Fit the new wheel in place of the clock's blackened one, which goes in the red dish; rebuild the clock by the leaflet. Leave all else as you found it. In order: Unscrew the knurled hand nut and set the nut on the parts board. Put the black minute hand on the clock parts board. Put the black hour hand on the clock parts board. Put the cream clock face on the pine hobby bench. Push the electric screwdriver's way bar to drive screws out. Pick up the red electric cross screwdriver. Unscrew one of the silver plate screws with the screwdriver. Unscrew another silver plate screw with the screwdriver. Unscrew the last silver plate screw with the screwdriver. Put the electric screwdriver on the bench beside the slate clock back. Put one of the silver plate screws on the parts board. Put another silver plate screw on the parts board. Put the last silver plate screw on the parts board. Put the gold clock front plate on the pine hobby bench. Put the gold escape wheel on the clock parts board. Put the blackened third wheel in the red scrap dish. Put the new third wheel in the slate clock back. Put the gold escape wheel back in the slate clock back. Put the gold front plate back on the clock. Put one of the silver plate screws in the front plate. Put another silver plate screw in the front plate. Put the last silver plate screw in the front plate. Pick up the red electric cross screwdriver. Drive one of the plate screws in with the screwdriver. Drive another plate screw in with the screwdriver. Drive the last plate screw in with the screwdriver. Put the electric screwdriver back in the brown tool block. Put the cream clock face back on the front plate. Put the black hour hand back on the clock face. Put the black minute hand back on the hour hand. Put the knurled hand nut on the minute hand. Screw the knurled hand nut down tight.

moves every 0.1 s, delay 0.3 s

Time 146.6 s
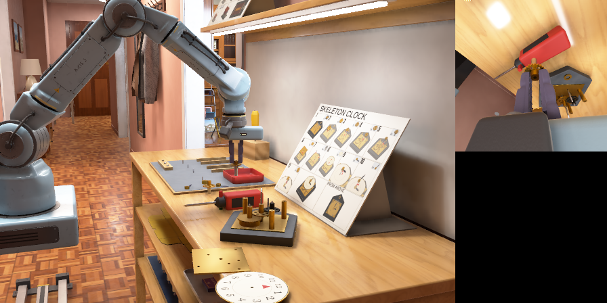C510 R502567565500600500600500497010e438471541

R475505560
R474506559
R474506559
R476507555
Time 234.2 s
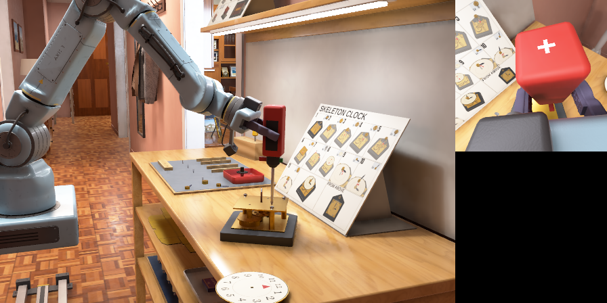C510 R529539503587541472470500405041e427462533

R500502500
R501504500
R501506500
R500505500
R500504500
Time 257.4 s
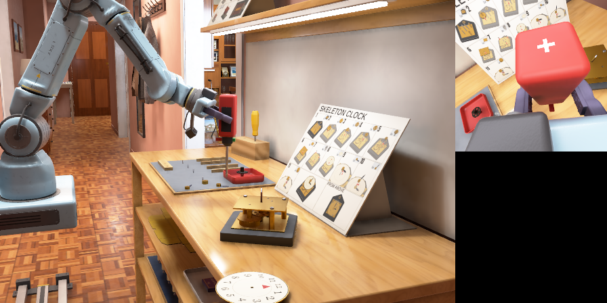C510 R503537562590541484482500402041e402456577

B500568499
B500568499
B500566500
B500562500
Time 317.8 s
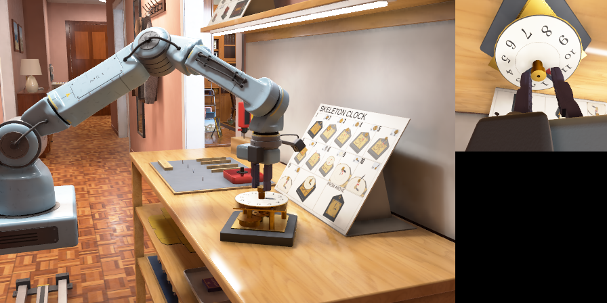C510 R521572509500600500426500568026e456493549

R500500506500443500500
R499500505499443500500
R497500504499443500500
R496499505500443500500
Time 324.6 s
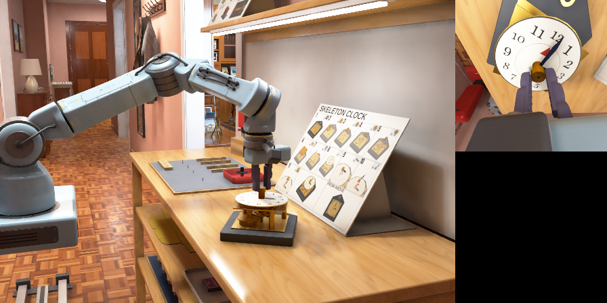C510 R517572509500600500588500547018e460507566

hold
hold
R500500501
R500500500500500500500
hold
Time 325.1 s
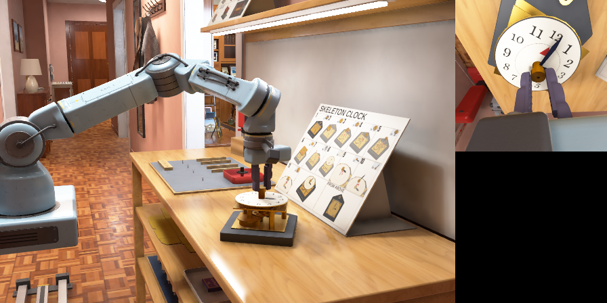C510 R517572509500600499589500546018e460507566

hold
hold
R500500500500500500510
R500500500500500500507
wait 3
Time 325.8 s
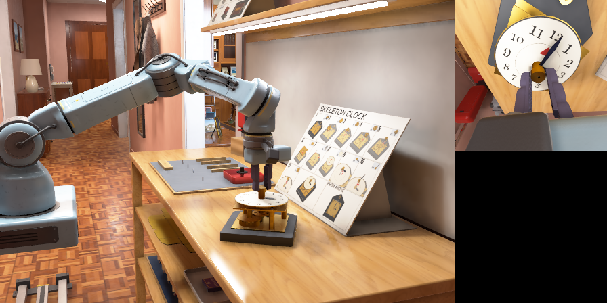C510 R517572509500600499589500545023e460508566

R501500501501491500500
R501500502501479500500
R502500500501466500500
R503500498500454500500
R505499497500447499500
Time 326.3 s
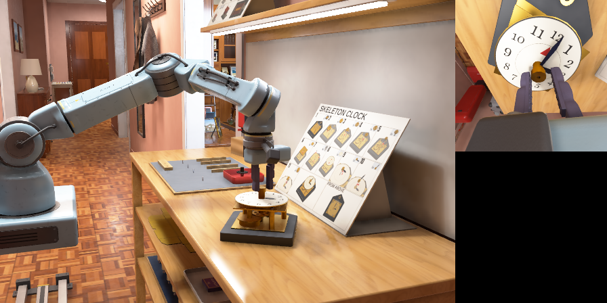C510 R517572509500600500587500550026e460507565

R506499498500444499500
R507499499500444500500
R507499501500443500500
R506500502500445500500
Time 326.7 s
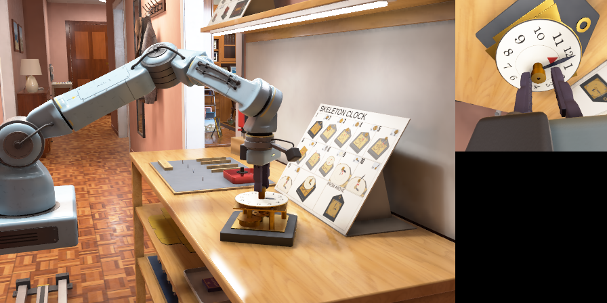C510 R518572508500600500540500592026e458500560

R505500503500445500500
R505500504500445500500
R504499504500445500500
R502500504500444500500
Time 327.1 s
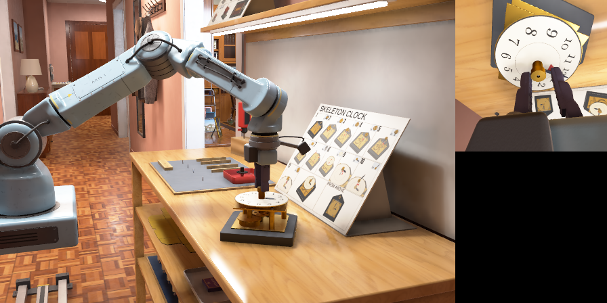C510 R520572509500600500458500591026e456494551

R501500505500444500500
R500500506499445500500
R499499506499445500500
R498500505500445500500
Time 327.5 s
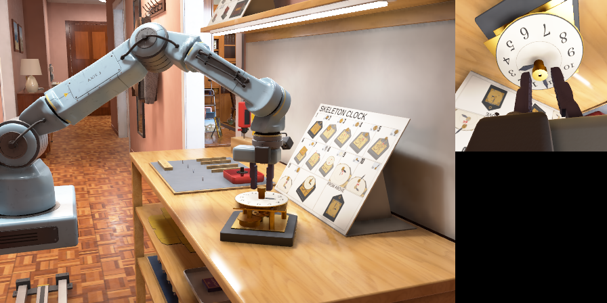C510 R522572510500600500404500529026e454490544

R497500504500446500500
R496500504500445500500
R495500503499445500500
R494500501499445500500
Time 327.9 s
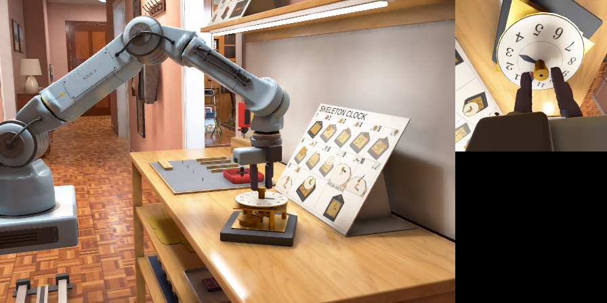C510 R522572513500600500414500449026e452486537

R494500501500445500500
R494500500500445500500
R494500498499444500500
R495500497499444500500
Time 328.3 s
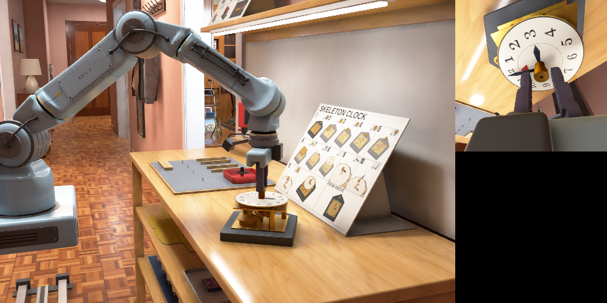C510 R520572514500600500480500402026e449483530

R495500496500444500500
R496500495500445500500
R497500494500445500500
R499501494500446500500
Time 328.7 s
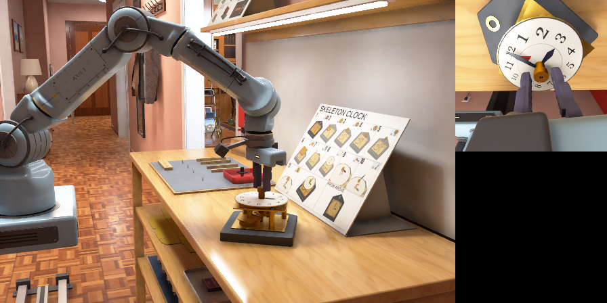C510 R517572514500600500560500420026e446481523

R500501494500445500500
R501500495500451500500
R502500497500464500500
R502500498500477500500
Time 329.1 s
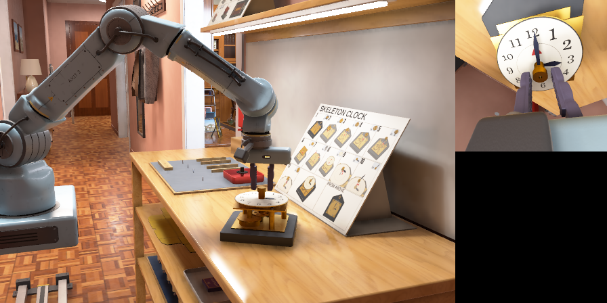C510 R516572512500600500600500490026e444481514

hold
R500500500
hold
hold
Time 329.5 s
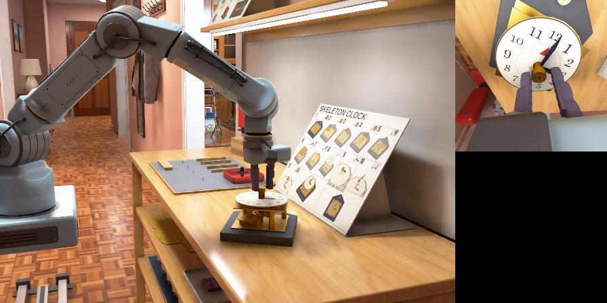C510 R517572510500600500589500546026e444483509

R500500500500500500500
R500500500500500500474
hold
R501500500
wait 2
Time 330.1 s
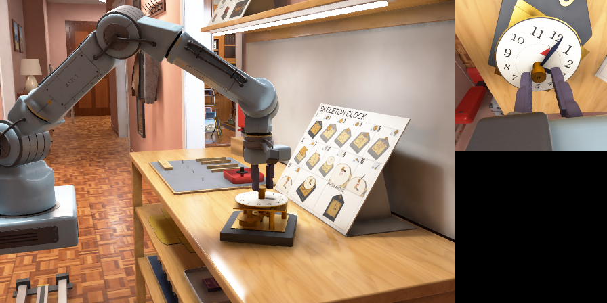C510 R517572510500600500588500547024e444483509

hold
R500500500500503500500
R500500501500513500500
R500500502500525500500
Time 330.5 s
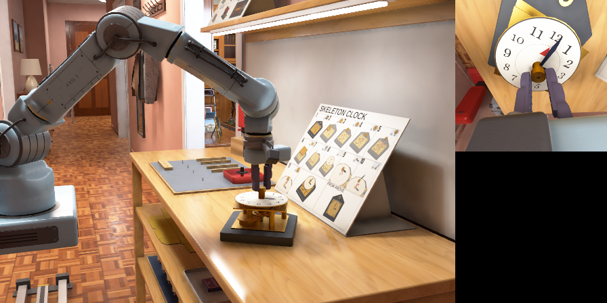C510 R517572510500600500588500547019e444483509

R500500504500540500500
R500500504500550500500
R501500505500554500500
R502500505500555500500
